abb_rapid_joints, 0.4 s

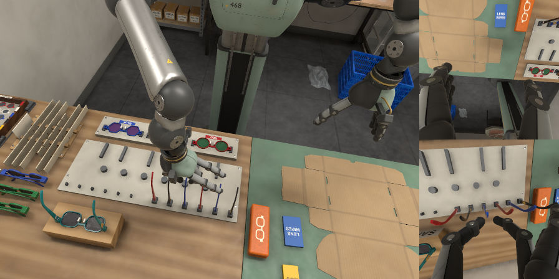R joints 97 14 -115 59 -70 27 49, 639 -109 164, -9 15 -98, 2 99 15, 14, tips 0 -17 145, 23 102 129, 0 15 147, -23 101 131. L joints 138 46 -131 113 -75 27 -121, 486 291 327, 0 0 -100, 0 -100 0, 126, tips 0 76 145, 23 -74 147, 0 -74 147, -23 -74 147. Torso joints 780. Base. Camera 991 -34 815, -61 -4 -79, -16 98 8
T_ROB_R: MoveAbsJ [97.2,13.7,-114.8,59.5,-70.2,27.3,49.0], vmax, fine, tool0;
T_ROB_R: g_MoveTo 14.0;
T_ROB_R: Set_thumb [0.0,-16.8,145.0];
T_ROB_R: Set_index [23.0,102.3,129.1];
T_ROB_R: Set_middle [0.0,14.9,146.7];
T_ROB_R: Set_ring [-23.0,100.8,130.9];
T_ROB_L: MoveAbsJ [137.6,46.4,-130.9,113.1,-74.8,26.9,-121.3], vmax, fine, tool0;
T_ROB_L: g_MoveTo 126.1;
T_ROB_L: Set_thumb [0.0,75.7,144.9];
T_ROB_L: Set_index [23.0,-74.0,146.6];
T_ROB_L: Set_middle [0.0,-74.0,146.6];
T_ROB_L: Set_ring [-23.0,-74.0,146.6];
Set_torso [780.1];
Set_base [0.0,0.0,0.0];

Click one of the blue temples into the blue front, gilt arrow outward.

T_ROB_R: MoveAbsJ [96.5,14.3,-114.4,60.4,-69.5,26.0,49.7], vmax, fine, tool0;
T_ROB_R: g_MoveTo 14.2;
T_ROB_R: Set_thumb [0.0,-17.2,145.2];
T_ROB_R: Set_index [23.0,102.4,129.0];
T_ROB_R: Set_middle [0.0,14.8,147.3];
T_ROB_R: Set_ring [-23.0,103.1,128.7];
Set_base [0.0,0.1,0.0];
